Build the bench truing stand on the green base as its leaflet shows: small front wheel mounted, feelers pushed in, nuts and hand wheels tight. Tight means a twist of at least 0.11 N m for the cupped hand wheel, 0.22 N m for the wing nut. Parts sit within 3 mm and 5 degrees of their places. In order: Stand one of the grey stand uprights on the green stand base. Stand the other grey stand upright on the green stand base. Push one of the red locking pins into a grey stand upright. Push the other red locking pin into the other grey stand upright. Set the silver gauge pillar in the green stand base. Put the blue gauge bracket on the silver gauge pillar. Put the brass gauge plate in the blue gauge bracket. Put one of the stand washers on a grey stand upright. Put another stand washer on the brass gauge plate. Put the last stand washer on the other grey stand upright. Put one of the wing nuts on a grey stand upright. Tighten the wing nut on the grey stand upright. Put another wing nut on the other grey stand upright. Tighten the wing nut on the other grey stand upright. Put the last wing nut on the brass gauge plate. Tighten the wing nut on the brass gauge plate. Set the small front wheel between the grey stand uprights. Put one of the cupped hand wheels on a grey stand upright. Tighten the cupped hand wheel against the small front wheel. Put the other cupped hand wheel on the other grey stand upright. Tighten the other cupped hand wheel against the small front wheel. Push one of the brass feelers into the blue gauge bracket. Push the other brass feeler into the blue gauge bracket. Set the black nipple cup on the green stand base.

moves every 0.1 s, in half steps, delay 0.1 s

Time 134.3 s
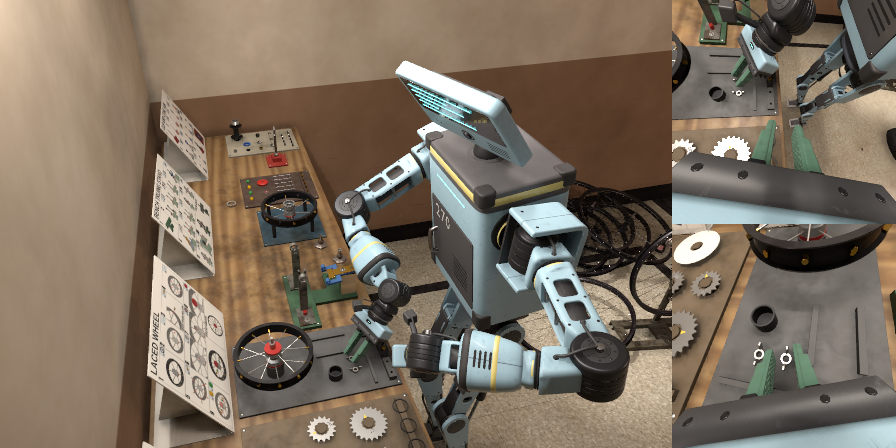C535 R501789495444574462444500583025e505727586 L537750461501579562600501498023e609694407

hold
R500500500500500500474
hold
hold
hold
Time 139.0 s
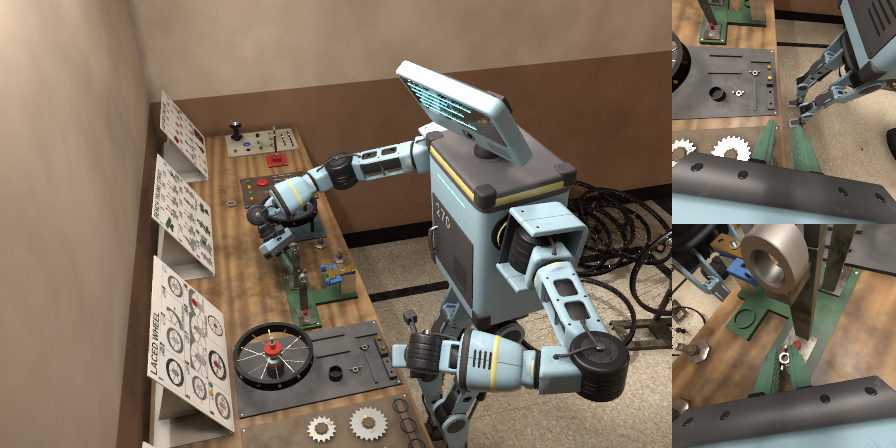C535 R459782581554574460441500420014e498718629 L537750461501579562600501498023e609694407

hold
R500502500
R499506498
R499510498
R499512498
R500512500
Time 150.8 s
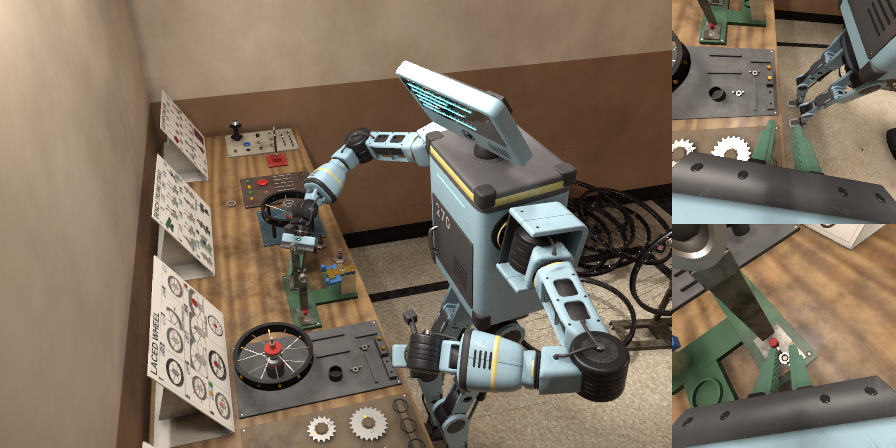C535 R457787580483574435403499524015e516714667 L537750461501579562600501498023e609694407

R497502499500514500500
R497502499500524500500
R497502499500526500500e497478502
R497502499500524500500
hold
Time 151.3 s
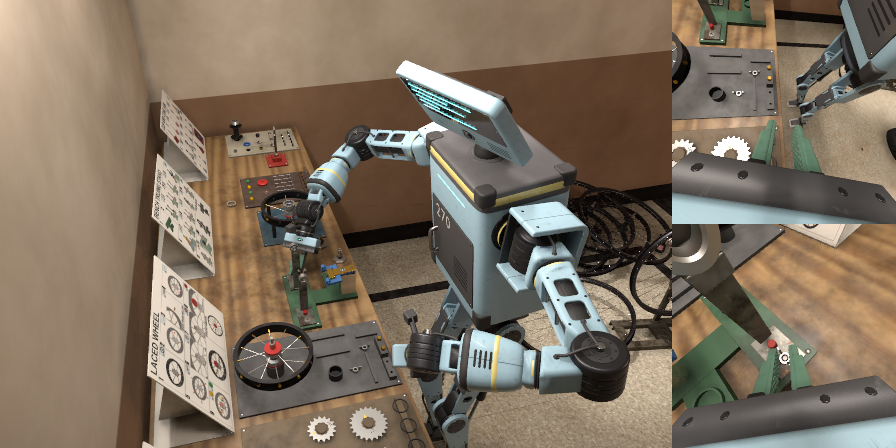C535 R457787580475573437406499535015e516711668 L537750461501579562600501498023e609694407

hold
R497502499499504498500
hold
hold
R497502499499504498510 L494508506497510502500
R498498501500502500509 L484516513494522502500
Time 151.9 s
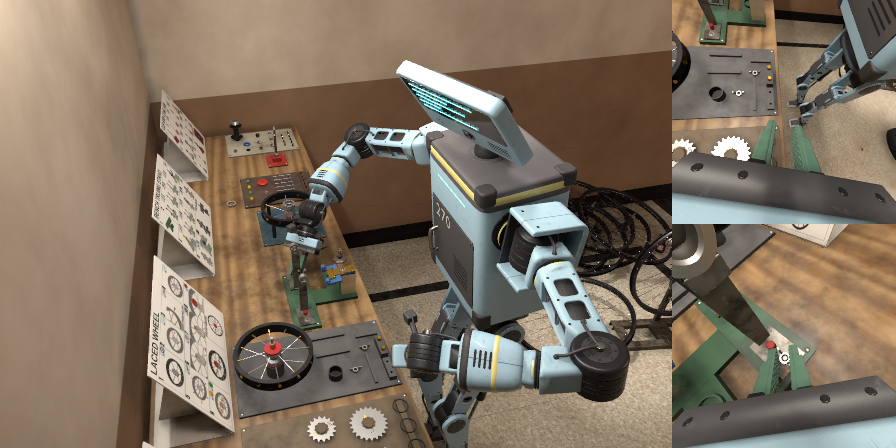C535 R457786580471573439409499542015e515710668 L537750461501579562600501498023e609694407

R502484506500502500500 L475528521489536502500
R504466514 L470534527486548504500
R508460516 L469536530486550504500
R507466514 L472532526491546504500
R504482507 L474528522492542503500
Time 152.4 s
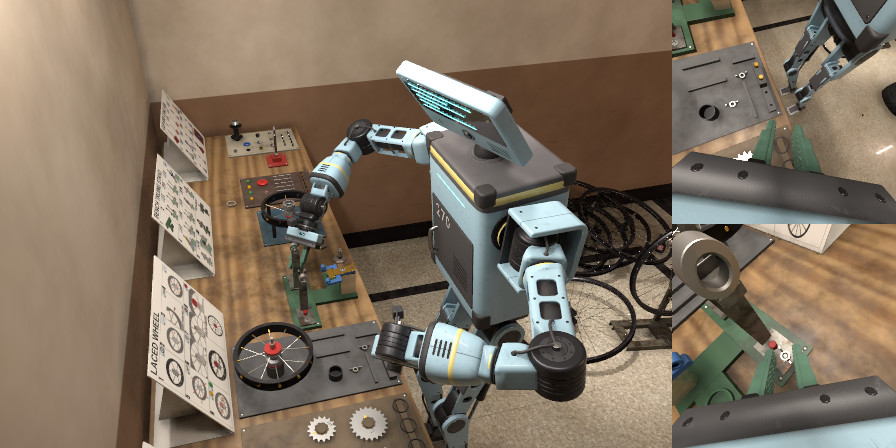C535 R458781582470573439410499543024e518707671 L530757467518584551593502464023e589695409

L477526520494538502500
R500500500 L475528521494540499500e423504532
L472530523496544498500e418504539
L474528522496542498500
L477526520498536497500
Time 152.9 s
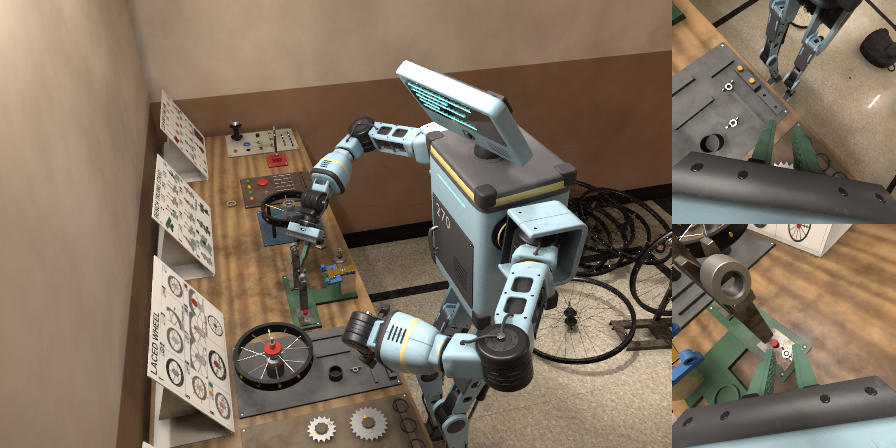C535 R458778583470573439410499543024e519706672 L524764472534587537575499434023e568697417

L475526521498540494500
L472528523500544493500
L474528522500542493500
L477524520500536493500
L475526521503540491500
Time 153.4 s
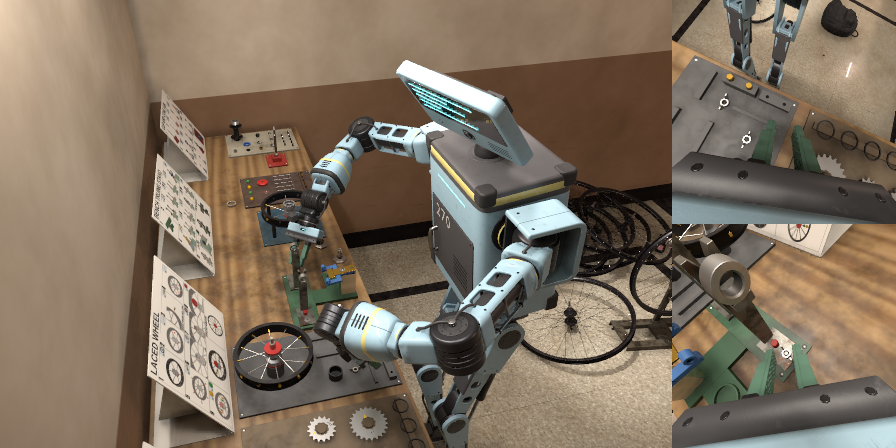C535 R458778583470573439410499543024e519706672 L517771478549585520544496410023e550701430

L470528524504546488500
L467532526505548485500
L468530524505544485500
L478522517504534488500
L486512512503522493500
